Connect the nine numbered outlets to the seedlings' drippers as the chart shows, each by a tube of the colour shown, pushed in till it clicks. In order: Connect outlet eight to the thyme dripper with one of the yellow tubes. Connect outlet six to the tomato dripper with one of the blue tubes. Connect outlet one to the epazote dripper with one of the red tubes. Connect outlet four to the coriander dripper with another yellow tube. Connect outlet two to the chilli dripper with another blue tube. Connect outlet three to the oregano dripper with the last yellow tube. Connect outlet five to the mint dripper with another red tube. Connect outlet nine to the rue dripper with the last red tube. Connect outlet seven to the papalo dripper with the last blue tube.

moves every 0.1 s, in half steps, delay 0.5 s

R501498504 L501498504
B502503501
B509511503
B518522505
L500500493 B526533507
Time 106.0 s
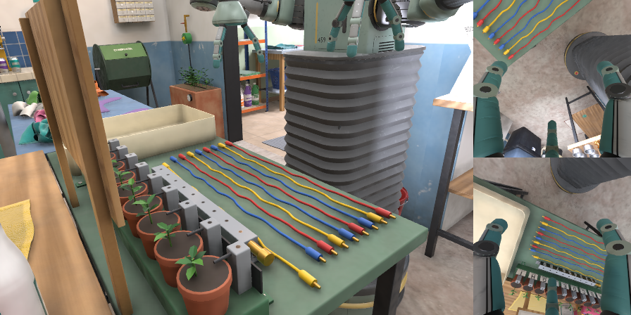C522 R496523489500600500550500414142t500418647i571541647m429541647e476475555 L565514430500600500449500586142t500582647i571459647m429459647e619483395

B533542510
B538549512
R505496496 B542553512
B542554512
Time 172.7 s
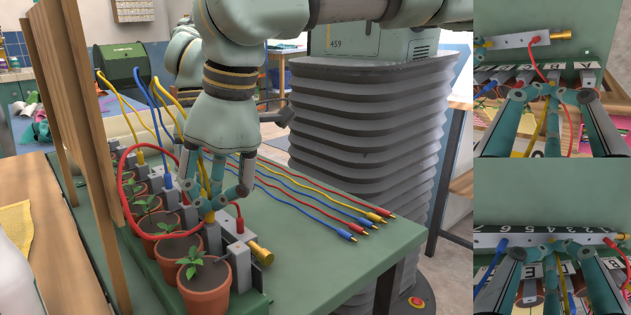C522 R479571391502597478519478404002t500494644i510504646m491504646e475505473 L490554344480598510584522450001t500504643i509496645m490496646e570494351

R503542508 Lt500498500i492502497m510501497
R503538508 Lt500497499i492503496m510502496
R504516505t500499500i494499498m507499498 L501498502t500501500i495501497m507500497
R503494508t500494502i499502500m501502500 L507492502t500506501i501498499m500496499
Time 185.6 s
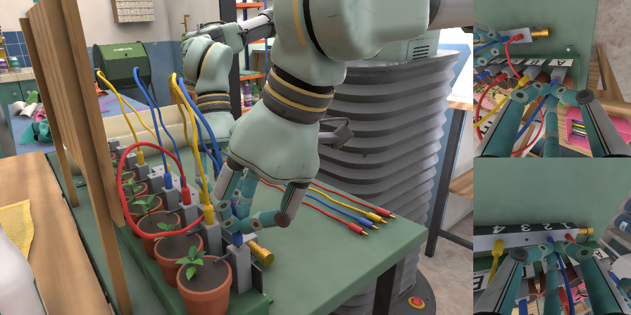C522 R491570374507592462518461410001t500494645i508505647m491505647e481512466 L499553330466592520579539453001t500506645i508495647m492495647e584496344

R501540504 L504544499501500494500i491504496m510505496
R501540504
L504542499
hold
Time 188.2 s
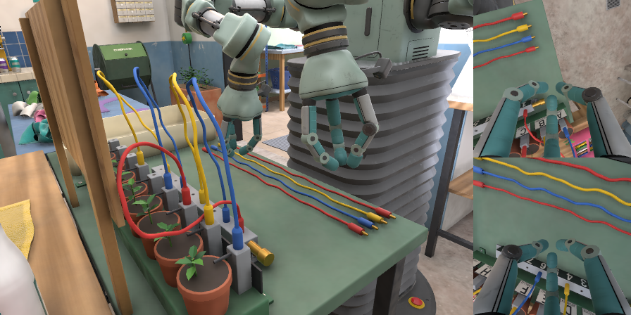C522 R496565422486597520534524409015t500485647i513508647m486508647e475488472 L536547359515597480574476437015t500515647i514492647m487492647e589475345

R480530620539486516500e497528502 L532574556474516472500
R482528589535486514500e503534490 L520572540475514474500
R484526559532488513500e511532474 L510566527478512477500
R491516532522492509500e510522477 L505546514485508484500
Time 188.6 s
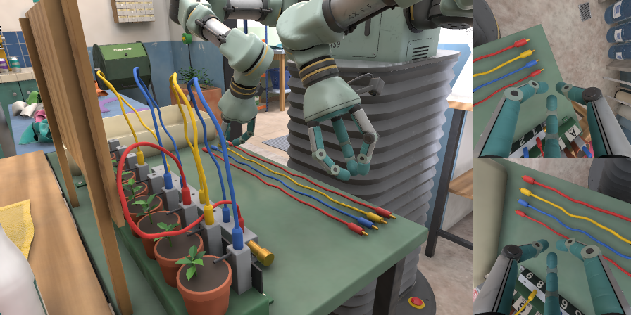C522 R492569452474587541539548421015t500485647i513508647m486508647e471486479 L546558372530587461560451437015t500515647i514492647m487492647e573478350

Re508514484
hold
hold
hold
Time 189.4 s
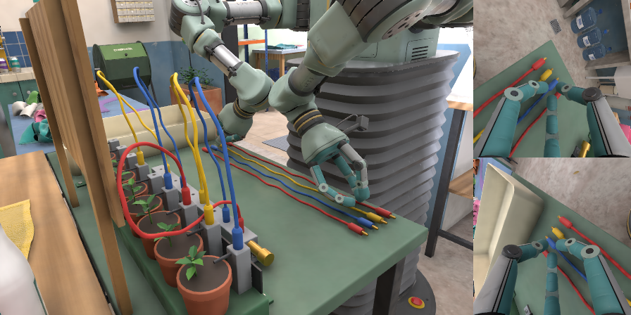C522 R486576477458567561539574445015t500485647i513508647m486508647e471492478 L552576382542568440539426445015t500515647i514492647m487492647e549494367

L502500499
hold
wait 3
R506514518502498503500 L517512500496500498500
R508530531505496506500 L532528499494500495500
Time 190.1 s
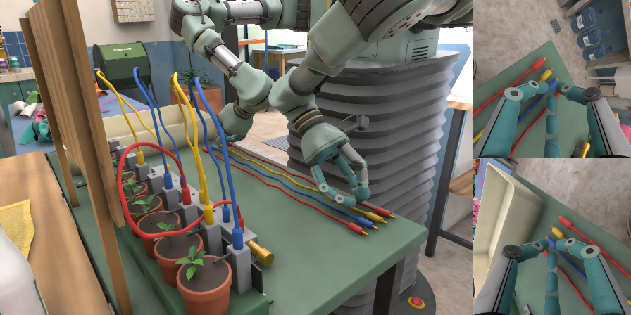C522 R486576476458568561539574445015t500485647i513508647m486508647e471492478 L552576382542568440539426445015t500515647i514492647m487492647e549494367

R509544536508496507500 L534542499492500493500
R506544525 L524544499495500496500
R505532514 L513532500
hold
hold
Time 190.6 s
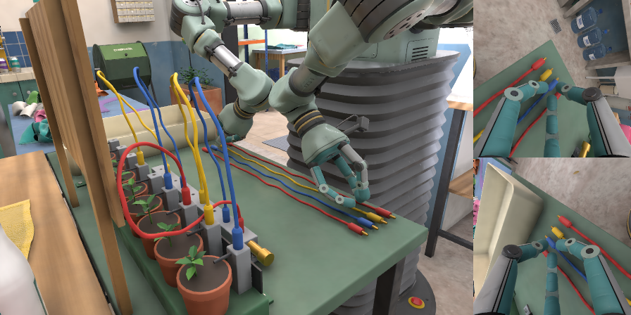C522 R486577477458567561539574445015t500485647i513508647m486508647e472493478 L552577382542568440539426445015t500515647i514492647m487492647e549494367

R499506506
Ri502504502m502504501 Li501497501m500496501
Ri503504502m502505501 Li501496501
Ri503505502 Lm500495501
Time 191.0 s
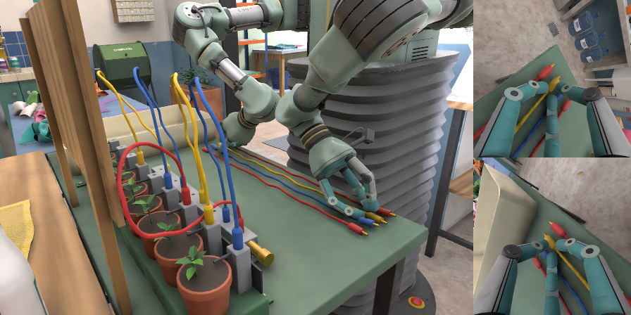C522 R487583481455564562537577448014t500485647i513507646m486506646e472499477 L556583382544564437537423447014t500515647i513493646m487493646e548500368

Rm502506501 Li501495502
Rt500502500i500504502m503505501 Lt500498500i500496502m502495502
Rt500505500i496501501m506501500 Lt500494500i496499501m504499501
R499508506t500505500i496500501m506500500 L504508499i495500501
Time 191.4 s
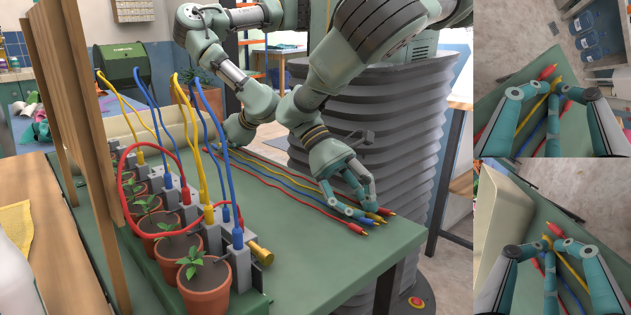C522 R488583481455564562537576448013t500485647i512505646m486504646e472500477 L556583382544565438537424447013t500515647i513495646m486495646e548501368

R499510506t500505500i494499500m506500500 Lt500494500i494501500m506501500
R498508507t500505500i494499500m506500500 Lt500494500i494501500m506501500
Rt500501500i494499500m506500500 L505506496t500499499i493501499m506500500
Ri493499500m507500500 Li493502499m506500500
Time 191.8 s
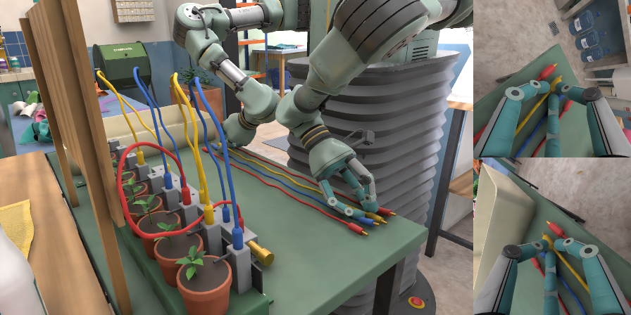C522 R488583481455565562537576447013t500485647i513505646m486505647e472500477 L556583382544565438537424447013t500515647i513495646m486495646e548501368

Ri493498499m503502499 Lt500494497i495501497m505500498
Rt500510496i490497494m510498495 Lt500489496i490503494m509502495
Ri490497494
Rm511498495
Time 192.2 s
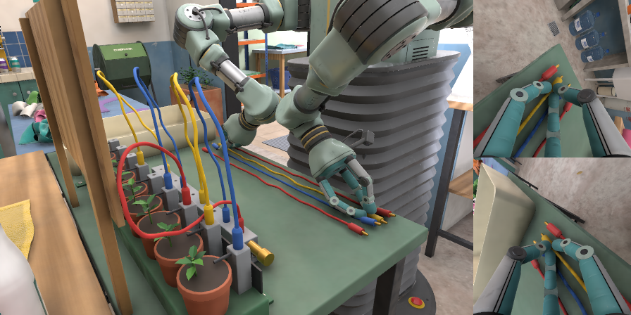C522 R488584481455565562538576448005t500489647i510503647m490502647e473500476 L556584382544565438537424447006t500510648i510497647m489497647e548501368

R498504507500500500500 Lt500491496
R498488507493502498500 L504494495504498505500
R496462505485504494500 L504476495511496512500
R495430504470510487500 L504452495522492523500
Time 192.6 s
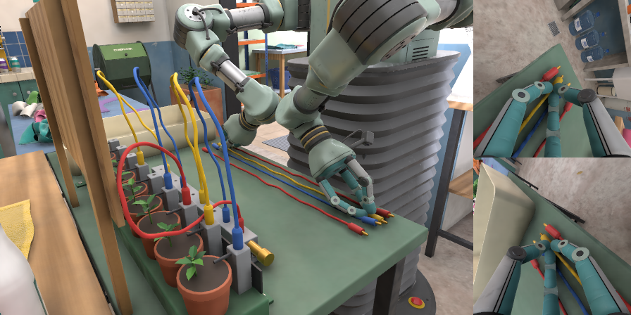C522 R488584481455564562538577448003t500488648i507501648m491501647e473500476 L556584382544565438537424447003t500510648i509498647m492498647e548501368

R497402500456514481500 L502430496532486536500
R497390492445518476500 L495420496541484544500
R494390485440520473500 L486422495544480549500
R488400471437520472500 L474428492547482552500
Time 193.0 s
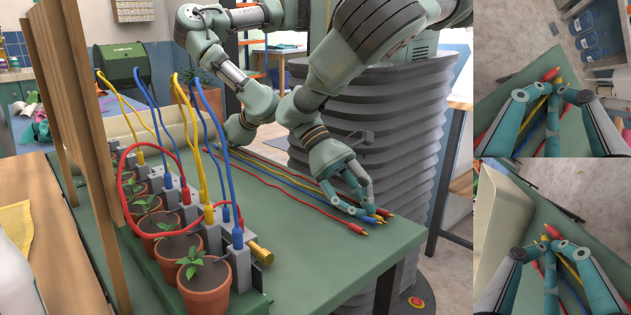C522 R488584481455565562538576447001t500490648i507502648m491502647e472500477 L556584382544565438537424447002t500509648i509497647m492497647e548501368

R483408460436520471500 L464434489548480551500e657478432
R480418450436520471500 L453440488547480552500
R477422440434520472500 L445444486548480551500
R477426427435520474500 L434448489547480552500
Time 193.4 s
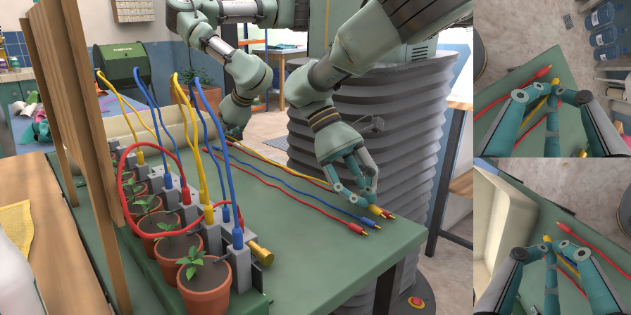C522 R487572480465579550540561431000t500493647i507503648m492503647e466488493 L556576381536579451552439440000t500506647i508496647m492496647e561493356

R478430414435520474500e505524579 L424452489547482552500
R480438397437520472500 L413456491547482552500
R480446380437520472500 L401460495547482552500
R485458364445518476500 L390470500541484544500
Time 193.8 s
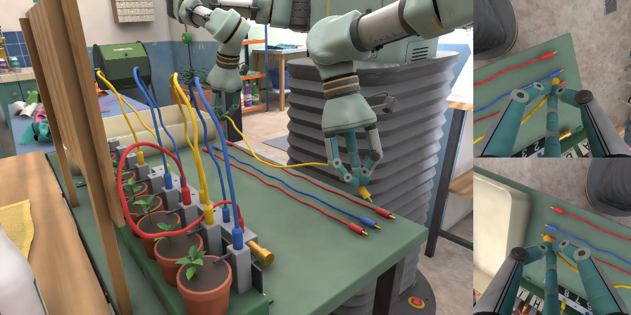C522 R486558474483596521538526411000t500493647i507503648m492503647e462482520 L550566381515596477571474435000t500506647i508496647m492496647e586488344

R489470353456514481500 L382478506532486536500
R491480344470508487500 L380486510521490524500
R485490344 L384492512
R472496343 L390496510e400506520
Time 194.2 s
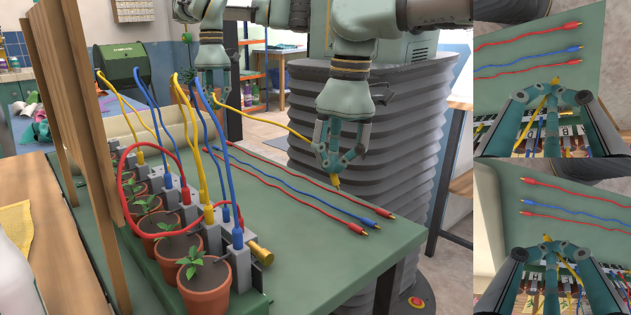C522 R482547460498599487529488405000t500493647i507503648m492503647e463485535 L538558380488599503580512441000t500506647i508496647m492496647e604492340

R459498348 L396498508501500502500e400496523
R447502352 L404504505e406496525
R436508358 L411512502e413506528
R429518373 L425524497e428522527
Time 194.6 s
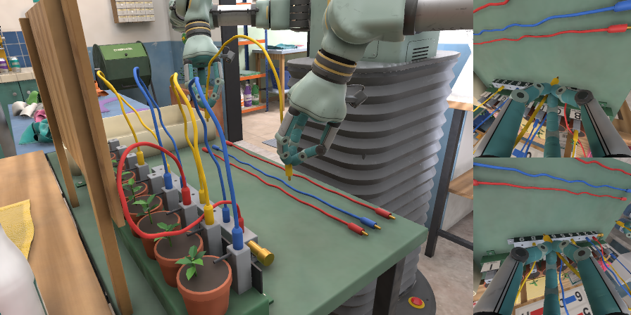C522 R480541437508592462518461410000t500493647i507503648m492503647e462492528 L519554381466592520579539452000t500506647i508496647m492496647e603499340

R425528394 L436538491e445528524
R435536426 L454550489
R451538454 L470554490
R472530479 L486544495
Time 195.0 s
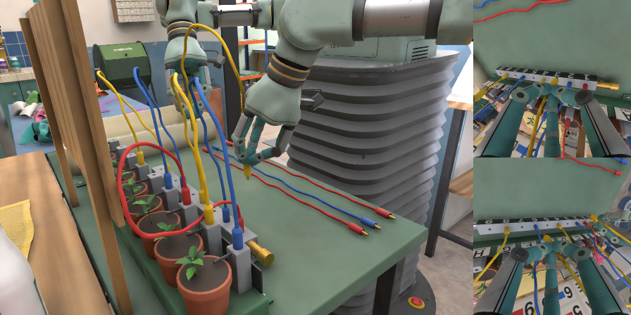C522 R475541415509591459517458411000t500493647i507503648m492503647e462493506 L504554382464591522578542454000t500506647i508496647m492496647e588499343

R485516494
hold
R500498503 L501500502
hold
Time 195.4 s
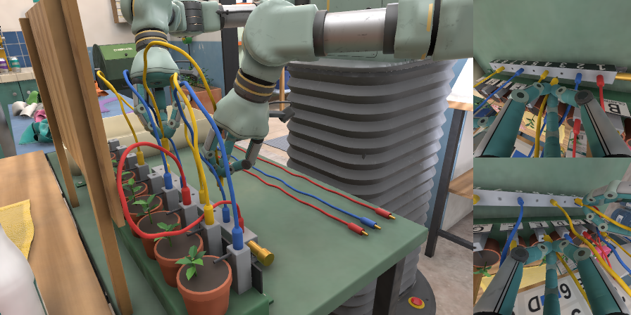C522 R463545393509591459516458411000t500493647i507503648m492503647e467494487 L490559380464591522578542454000t500506647i508496647m492496647e579502347

hold
hold
hold
hold
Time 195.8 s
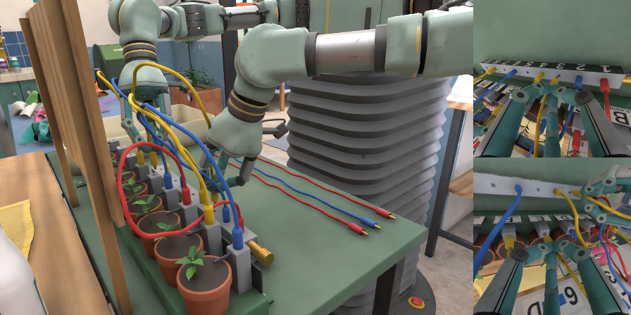C522 R459549390509591459517458411000t500493647i507503648m492503647e469496483 L488565379464591522578542454000t500506647i508496647m492496647e577506348

L501496504
R501496504
hold
hold
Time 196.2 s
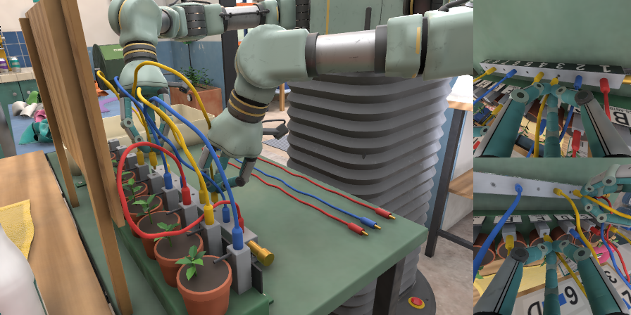C522 R459549390508591459517458411000t500493647i507503648m492503647e469496483 L488565379464591522578542454000t500506647i508496647m492496647e577506348

hold
R503502498 L502504499
R502506493 L503510498
R503508490 L500512497
R500508493 L499510498
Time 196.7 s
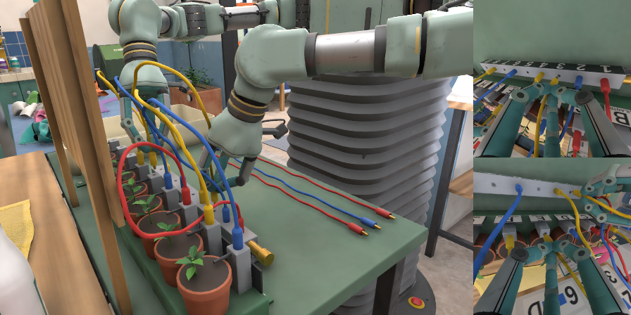C522 R459549390508591459517458411000t500493647i507503648m492503647e469496483 L488565379464591522578542454000t500506647i508496647m492496647e577506348

R499506496 L494508499
R499506498 L494506502
R500508500 L494508502
R501510504 L497510502
R502516509 L502516503
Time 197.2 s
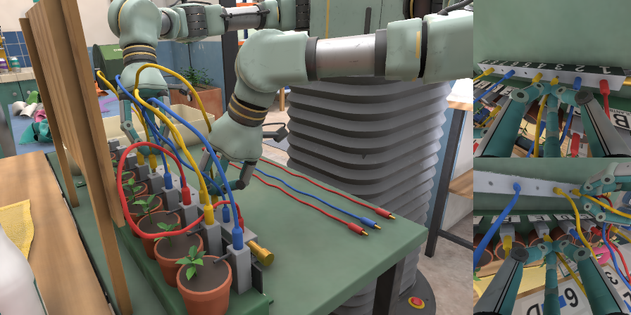C522 R459550388508591459517458411000t500493647i507503648m492503647e470497482 L488567379464591522578542454000t500506647i508496647m492496647e578507348

R502520516 L505522504
R501520514
R501518512 L505518504
hold
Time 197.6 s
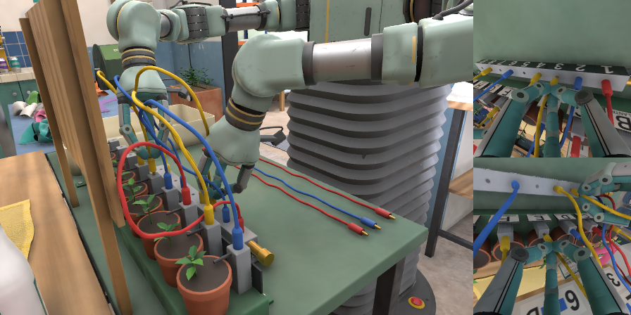C522 R458551388508591459517458411000t500493647i507503648m492503647e470498481 L487568379464591522578542454000t500506646i508496647m492496647e577507349

hold
hold
R498516504514500502500 L504516502495500486500
R497520502528500504500 L504520502486500475500
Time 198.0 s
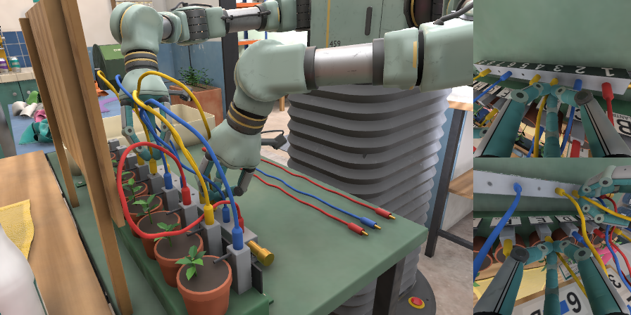C522 R459552389508590458517457411000t500493646i507504648m492504647e470499482 L487570379463590522578543454000t500505646i508495647m492495647e577509349

R498524501538500507500 L502524503481500464500
R502528499540500507500 L501528504480500463500
R500534500532502506500 L502534503484500469500
R500540503 L504540502
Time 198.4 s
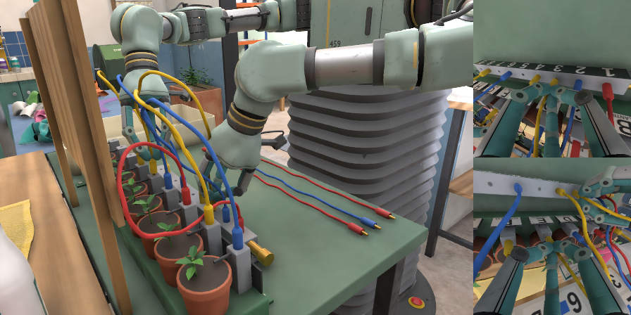C522 R459552389508590458517457411000t500494646i507504648m492504647e469499483 L487570379463590522577543454000t500505646i508494647m492495647e577509349

R500540503 L506544501i489507495m511507495
R499546506507500500500 L507548500i490507496m510506496
R499548506 L504544499m510506495
hold
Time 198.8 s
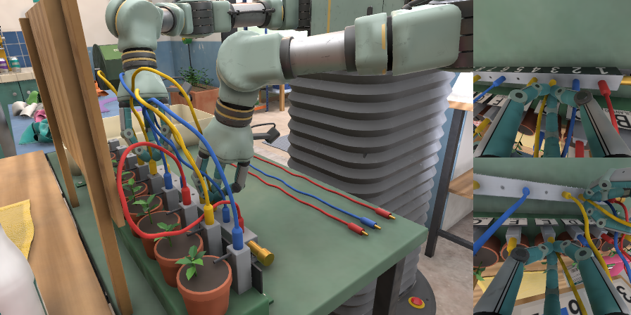C522 R458553389505596473518473406001t500494646i508505648m492505647e474495474 L487570379476596514583527451001t500504646i509494647m491494647e569504352

hold
hold
R501514504t500503498i490495495m510495495 L503512500t500497498i491505496m510504496
R502490506t500498499i496498497m505498497 L503488500t500502500i495502498m505501498
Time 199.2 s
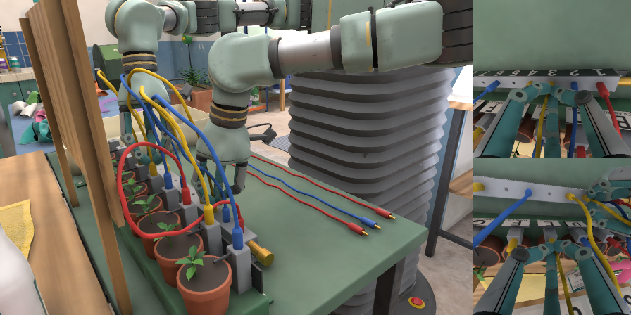C522 R458554389503597477518477404001t500495646i508504647m491504647e477494469 L488572379480597511584523450001t500504646i509495647m490496647e565503354

R505482516t500492501i502501499m499501499 L512480499t500508500i501499499m499498499
R511480532t500490501i505503499m497503499 L525480496t500510501i504497500m497497500
R531478554m496503500 L541480502i503497499m495496500
R554474569501500502500i504503500 L553478510497500500500i503497500m496498501
R579464578508496504500t500499500i502501500 L557472522492504493500i501499500m498499500
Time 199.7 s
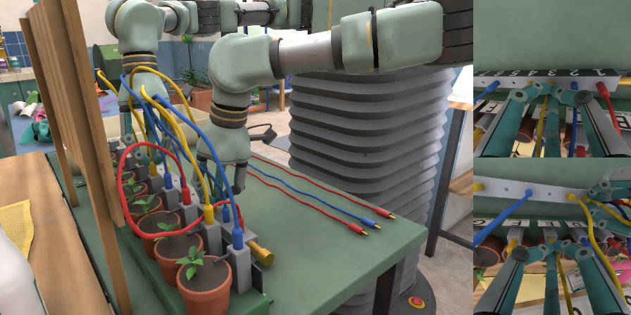C522 R458554389503597478518477404001t500495646i508505647m490505647e477494468 L488572379480597511584523450002t500504646i510495647m490496647e565504354

R593454583518492507500 L558468527486506485500
R595448596530488510500 L563464528478512477500
R588452614538484514500 L572468523473514470500
R573466633546484518500 L585476516468518464500
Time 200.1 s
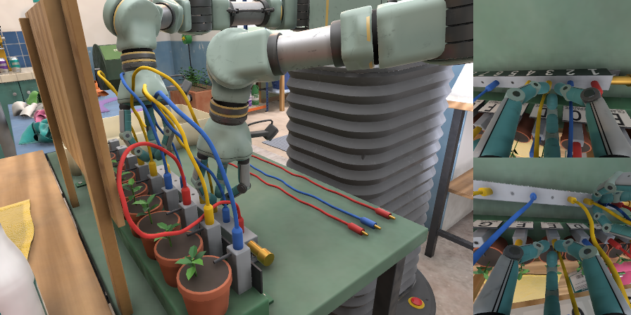C522 R459553392504598480518480404012t500486647i512506646m488507646e474491473 L490570378483598511584520450012t500514646i512493647m488493646e567501352

R556490648548480521500 L594490509466518461500
R530512653550480523500 L597504499462520459500e463446528
R507534652552480523500 L598516491460522457500e458460531
R493548648550482527500 L595524486460522457500e454470535
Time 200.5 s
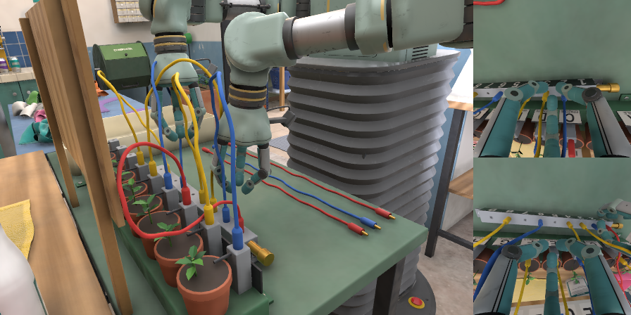C522 R472547405501599487522487403015t500485646i514508646m486508647e469485483 L499566381489599506584513447015t500515647i514492647m486492646e570496351

R488560647548482527500 L595528486460520457500
R487574645542482526500 L590532487462520459500
R486586641536482525500 L584534489463520460500
R485592629531482524500 L572534489464520462500
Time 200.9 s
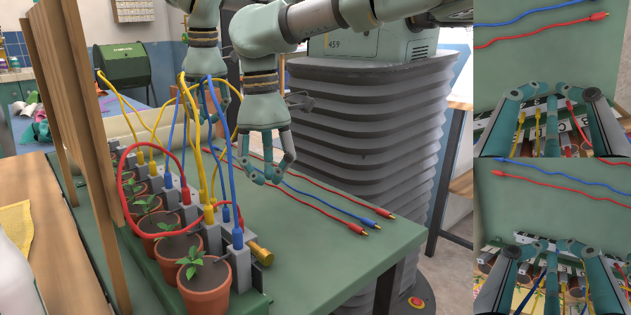C522 R481547426492599513533515407015t500485647i514507646m486508647e469476487 L513564382508599488578486439015t500515647i514492647m486492646e566487353

R485592614527484522500 L560534490466518465500e447534542
R487584590520486520500e496574488 L541530494469516468500e452544539
R488574551515486516500e503572478 L525528496475512474500
R495552516 L510520493484508482500
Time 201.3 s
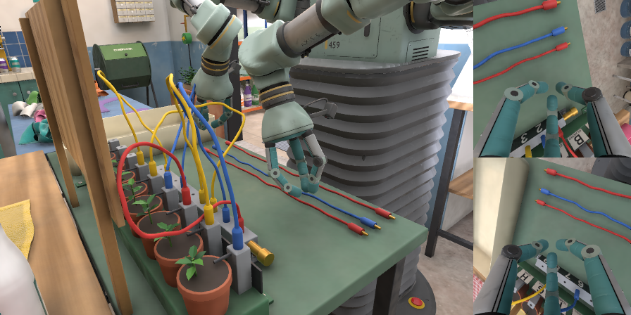C522 R479556447478587543540549422015t500485647i514507646m486508647e471474483 L529569378527590465564456437015t500515647i514492647m486492646e559482358

R498528501506494505500
hold
hold
hold
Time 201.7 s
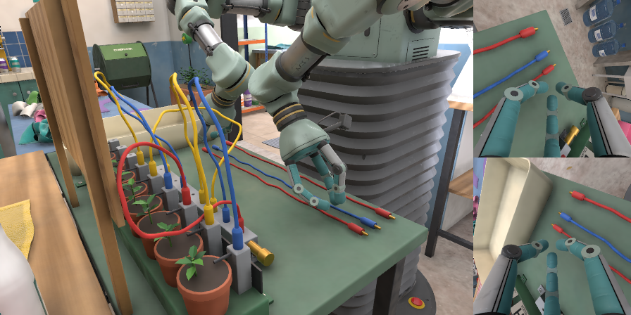C522 R476570467464572559539569439015t500485647i514507646m486508647e471483480 L539574376539575446546433441015t500515647i514492647m486492646e551486365

hold
hold
hold
R499498498
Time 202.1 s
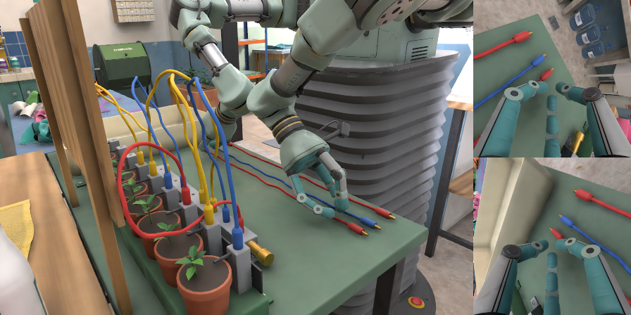C522 R475577469458567561539574445015t500485647i514507646m486508647e472489477 L540577375543567440538426445015t500515647i514492647m486492646e547490369

hold
hold
hold
R502500503 L504500502
